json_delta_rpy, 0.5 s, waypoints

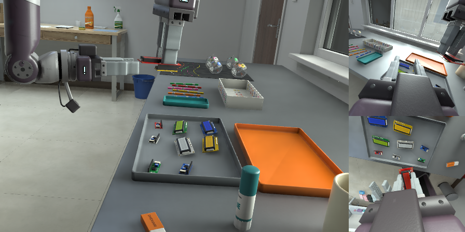R 462 -203 1013, -3 8 -100, -52 -85 -5, 23. L 486 -82 971, 85 -53 0, -53 -85 1, 40. Camera -40 -604 1105, 76 56 -32, 61 -79 7

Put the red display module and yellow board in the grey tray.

{"right": {"position": {"x": 1.4, "y": -0.2, "z": -43.6}, "rotation": {"roll": -0.8, "pitch": -1.4, "yaw": 31.3}, "grip": 0.00}, "left": {"position": {"x": 12.3, "y": 17.5, "z": -0.5}, "rotation": {"roll": 0.2, "pitch": -0.4, "yaw": 2.5}}}
